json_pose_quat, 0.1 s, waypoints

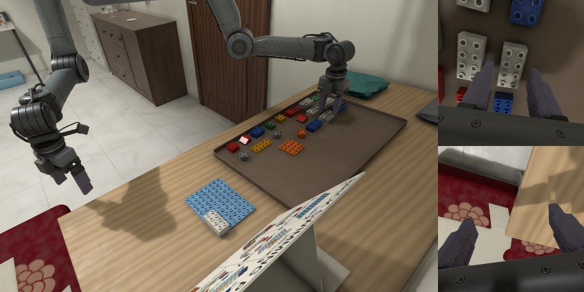R 483 -180 78, 0 0 -100, 50 87 -1, 94. L 205 676 51, 1 0 -100, 80 60 1, 44. Base. Camera 1018 210 560, -79 3 -61, 10 99 -7
{"right": {"position": [0.483, -0.180, 0.078], "rotation": [0.002, -0.259, -0.966, 0.002], "gripper": 0.094}, "left": {"position": [0.205, 0.676, 0.051], "rotation": [0.002, 0.448, 0.894, 0.002], "gripper": 0.044}, "base": [0.000, 0.000, 0.000]}

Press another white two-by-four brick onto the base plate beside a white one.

{"right": {"position": [0.483, -0.180, 0.079], "rotation": [0.002, -0.256, -0.967, 0.001]}, "left": {"position": [0.206, 0.676, 0.043], "rotation": [0.001, 0.447, 0.895, 0.002]}}
